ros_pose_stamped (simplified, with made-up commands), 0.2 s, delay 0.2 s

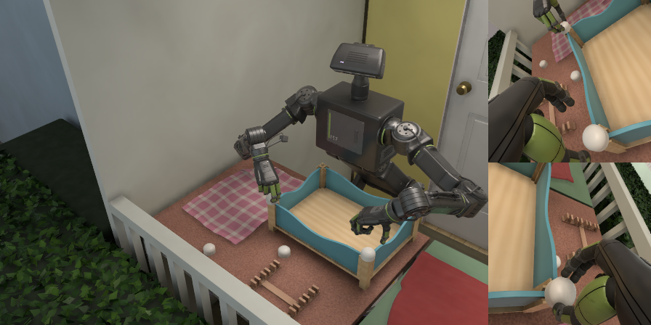R 437 -61 171, 0 3 -100, 45 89 3, 35, tips 15 20 124, 24 69 125, 6 70 125, -10 42 59, -22 41 53. L 434 345 233, 1 -3 -100, -15 99 -3, 64, tips 15 -7 125, 23 -86 125, 6 -86 126, -10 -40 66, -21 -39 59. Base. Camera 1407 888 1281, -54 -61 -58, -71 70 -6
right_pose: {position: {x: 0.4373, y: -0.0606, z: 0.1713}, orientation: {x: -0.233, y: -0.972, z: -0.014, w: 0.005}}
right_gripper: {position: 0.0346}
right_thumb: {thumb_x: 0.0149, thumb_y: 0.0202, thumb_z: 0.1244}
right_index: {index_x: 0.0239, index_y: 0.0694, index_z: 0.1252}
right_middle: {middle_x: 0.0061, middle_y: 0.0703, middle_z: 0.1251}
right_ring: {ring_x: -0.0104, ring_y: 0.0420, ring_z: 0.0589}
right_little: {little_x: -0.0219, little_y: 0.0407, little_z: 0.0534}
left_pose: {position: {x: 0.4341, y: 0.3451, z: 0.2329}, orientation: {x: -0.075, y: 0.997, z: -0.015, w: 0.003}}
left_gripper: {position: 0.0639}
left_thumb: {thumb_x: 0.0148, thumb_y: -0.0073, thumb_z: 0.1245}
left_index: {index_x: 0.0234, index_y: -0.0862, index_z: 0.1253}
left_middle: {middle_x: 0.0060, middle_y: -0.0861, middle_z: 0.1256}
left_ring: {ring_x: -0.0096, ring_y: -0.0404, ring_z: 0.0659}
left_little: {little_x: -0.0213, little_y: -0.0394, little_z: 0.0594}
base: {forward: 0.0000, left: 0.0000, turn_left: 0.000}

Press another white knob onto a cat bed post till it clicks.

right_pose: {position: {x: 0.4436, y: -0.0629, z: 0.1936}, orientation: {x: -0.233, y: -0.972, z: -0.013, w: 0.006}}
right_gripper: {position: 0.0385}
right_thumb: {thumb_x: 0.0150, thumb_y: 0.0169, thumb_z: 0.1245}
right_index: {index_x: 0.0240, index_y: 0.0723, index_z: 0.1252}
right_middle: {middle_x: 0.0061, middle_y: 0.0731, middle_z: 0.1251}
right_ring: {ring_x: -0.0104, ring_y: 0.0419, ring_z: 0.0582}
right_little: {little_x: -0.0215, little_y: 0.0408, little_z: 0.0534}
left_pose: {position: {x: 0.4347, y: 0.3451, z: 0.2324}, orientation: {x: -0.075, y: 0.997, z: -0.015, w: 0.003}}
left_gripper: {position: 0.0635}
left_thumb: {thumb_x: 0.0154, thumb_y: -0.0066, thumb_z: 0.1245}
left_index: {index_x: 0.0233, index_y: -0.0861, index_z: 0.1253}
left_middle: {middle_x: 0.0060, middle_y: -0.0862, middle_z: 0.1256}
left_ring: {ring_x: -0.0096, ring_y: -0.0405, ring_z: 0.0655}
left_little: {little_x: -0.0212, little_y: -0.0395, little_z: 0.0595}
base: {forward: -0.0002, left: 0.0000, turn_left: 0.000}
